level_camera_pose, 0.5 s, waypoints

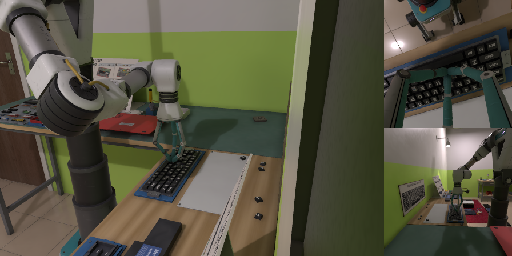R -78 448 862, 0 100 0, 93 0 36, 0, tips 0 -6 197, 4 2 198, -4 2 198. Base. Camera 474, -1 37 93, 100 3 0
R481612465500600500593500536000t500500500i500500500m500500500 B500500500

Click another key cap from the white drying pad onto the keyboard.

R505607469500600500578500563034t500483502i516510501m484510501
